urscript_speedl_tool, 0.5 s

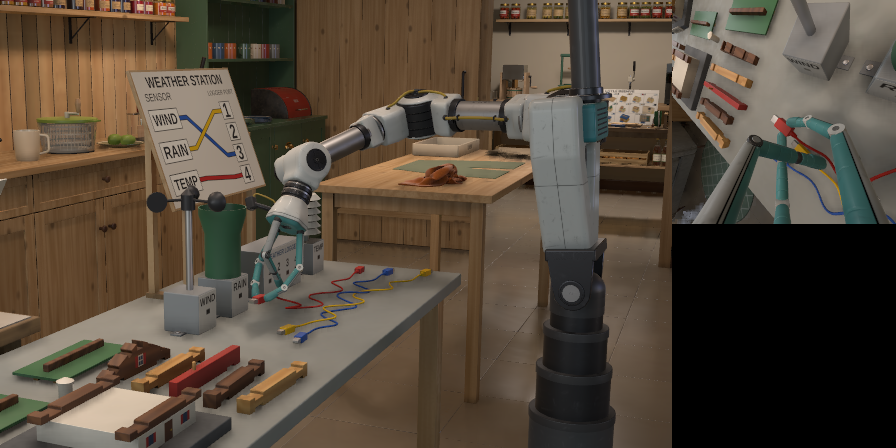R -140 464 1793, -29 82 -49, 41 57 71, 40, tips 0 53 154, 13 4 201, -12 3 201. Base. Camera 1305, 0 18 98, 100 -1 0

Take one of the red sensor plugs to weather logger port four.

speedl(in_tool([0.049, 0.157, -0.118, -0.02, 0.40, 0.55]), a=5)
rq_move(218)
set_thumb([0.000, 0.000, 0.000])
set_index([0.000, 0.000, 0.000])
set_middle([0.000, 0.000, 0.000])
set_base([0.000, 0.000, 0.000])
